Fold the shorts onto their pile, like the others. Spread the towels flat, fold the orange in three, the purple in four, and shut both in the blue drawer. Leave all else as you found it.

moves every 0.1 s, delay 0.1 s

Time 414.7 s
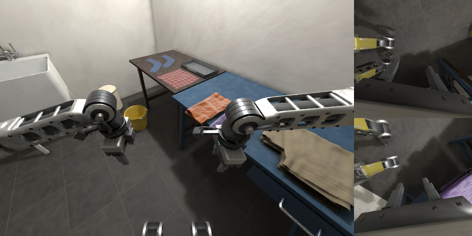C545 R538600297500600500496500600050e607532292 L459600305500600500495500600070e392556276 E500545

B485501430
B485501426
L501500501 B485501422
B484501420
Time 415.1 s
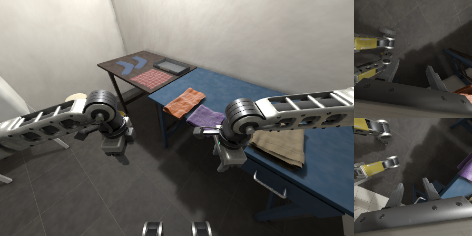C545 R539600297500600500496500600050e609532289 L459600305500600500495500600070e393556278 E500545

B484501419
R500500499 B484501419
B484501419
B484501421
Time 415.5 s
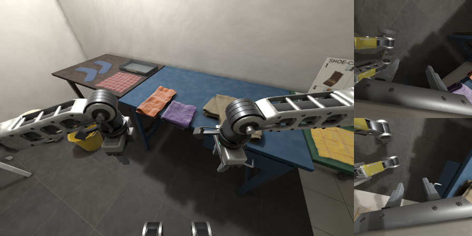C545 R539600297500600500496500600050e607532293 L459600305500600500495500600070e392556276 E500545

B485501425
B486501430
L499500500 B487501435
B488501441
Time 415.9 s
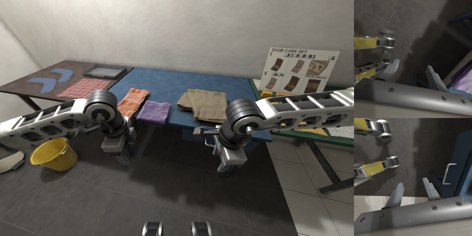C545 R539600297500600500496500600050e609532289 L459600305500600500495500600070e393556278 E500545

B489501448
B491500456
B493500464
R499500501 B495500473
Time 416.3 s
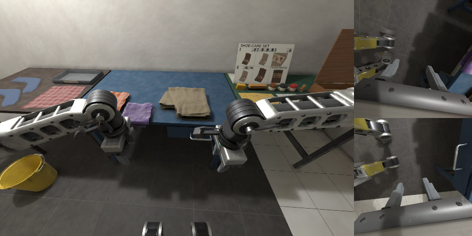C545 R538600297500600500496500600050e609532289 L459600305500600500495500600070e393556278 E500545

L499500500 B497500482
L499500499
hold
hold
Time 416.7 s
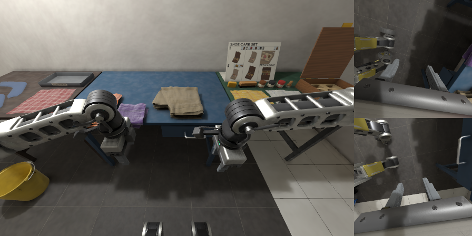C545 R538600297500600500495500600050e609532289 L459600305500600500495500600070e393556278 E500545

hold
hold
R500502500 L500502500
R500507500e500507500 L500507500e500507500
R500515500e500516500 L500515500e500516500
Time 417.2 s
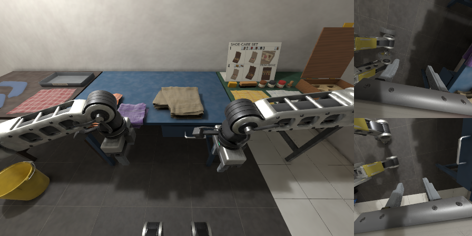C545 R538600297500600500495500600050e609532289 L459600305500600500495500600070e393556278 E500545

R500521500e500521500 L500521500e500521500
R500521500e500521500 L500521500e500521500
R500517500e500518500 L500517500e500518501
R500509500 L500509500e500510501
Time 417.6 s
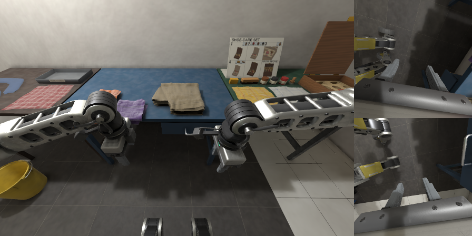C545 R538600297500600500496500600050e609532289 L459600305500600500495500600070e393556278 E500545

hold
hold
L500500500
hold
hold
